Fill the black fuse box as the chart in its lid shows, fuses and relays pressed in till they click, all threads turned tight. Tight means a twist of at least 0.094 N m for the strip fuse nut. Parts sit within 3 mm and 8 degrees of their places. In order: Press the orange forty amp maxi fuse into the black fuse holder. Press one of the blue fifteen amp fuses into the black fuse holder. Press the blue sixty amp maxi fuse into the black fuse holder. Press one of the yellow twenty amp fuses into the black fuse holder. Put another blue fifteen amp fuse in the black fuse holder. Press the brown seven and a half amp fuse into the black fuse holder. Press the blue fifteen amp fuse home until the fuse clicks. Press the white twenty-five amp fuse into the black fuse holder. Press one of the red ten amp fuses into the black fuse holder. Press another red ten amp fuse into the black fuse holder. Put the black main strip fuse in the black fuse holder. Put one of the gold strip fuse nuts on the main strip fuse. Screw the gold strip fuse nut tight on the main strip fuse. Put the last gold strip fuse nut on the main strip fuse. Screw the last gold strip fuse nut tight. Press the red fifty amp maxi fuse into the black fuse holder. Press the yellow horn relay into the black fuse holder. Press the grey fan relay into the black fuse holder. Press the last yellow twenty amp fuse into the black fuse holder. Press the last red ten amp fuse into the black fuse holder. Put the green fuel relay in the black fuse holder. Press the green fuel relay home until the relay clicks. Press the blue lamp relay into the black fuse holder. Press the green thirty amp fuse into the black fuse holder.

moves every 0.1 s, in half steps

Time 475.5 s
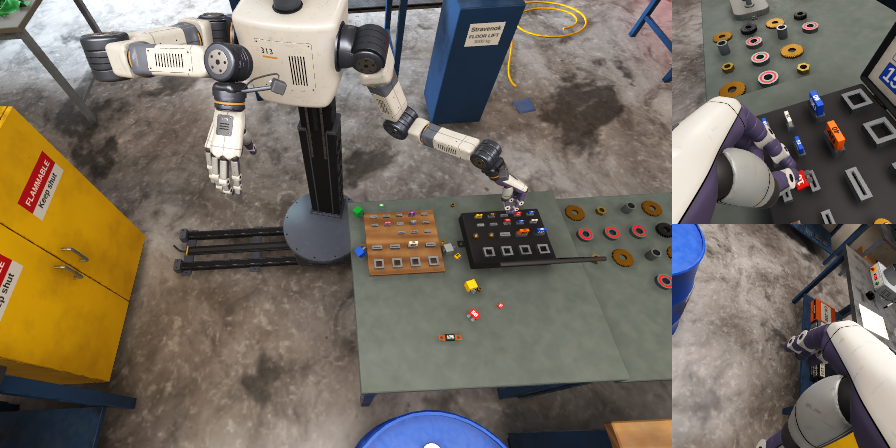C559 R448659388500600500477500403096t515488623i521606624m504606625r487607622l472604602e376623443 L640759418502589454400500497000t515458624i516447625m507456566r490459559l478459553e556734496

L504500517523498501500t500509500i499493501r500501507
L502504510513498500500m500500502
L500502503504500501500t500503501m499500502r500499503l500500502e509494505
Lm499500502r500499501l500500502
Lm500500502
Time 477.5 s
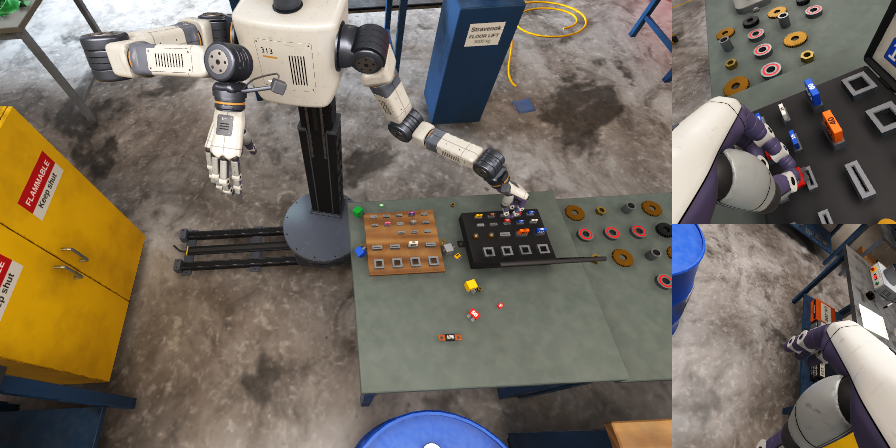C559 R448659388500600500477500403096t515488623i521606624m504606625r487607622l472604602e376623443 L640763415502593465400500496000t516458623i517447624m506456569r490460562l478460556e559733492

L500484500t499501502i499499502m500500505r500500505l500501504
Lr500500505
L500500500t500500501i500501501m500500505
Li500503500
L501494506t500500499i500502500
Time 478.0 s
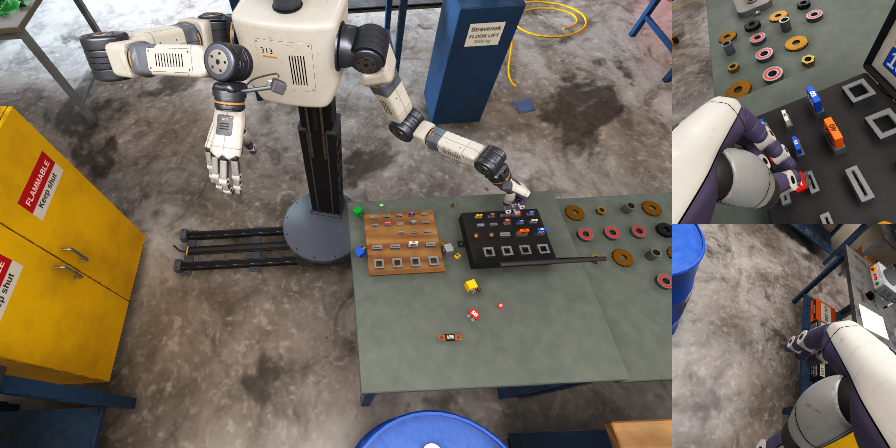C559 R448659388500600500477500403096t515488623i521606624m504606625r487607622l472604602e376623443 L640761415502593465400500496000t515460624i516446626m506456574r490460566l478461560e559733492

L499484517t500503500i500498500
L498486524t500506500i499494499
L498498524t500506500i499493499
L500504518
hold
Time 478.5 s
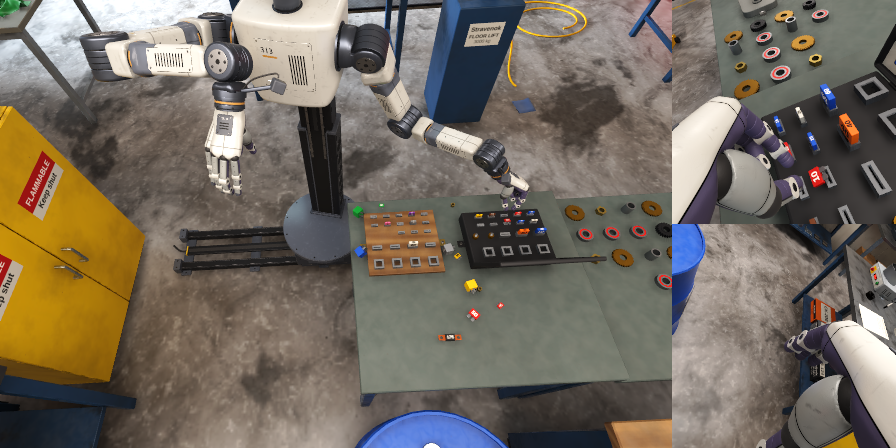C559 R448659388500600500477500403096t515488623i521606624m504606625r487607622l472604602e376623443 L640760420502593465400501496002t515466624i516441625m506456574r490460566l478461560e558733496

L500502500
hold
hold
L501518483499504502500
L501534467499508502500
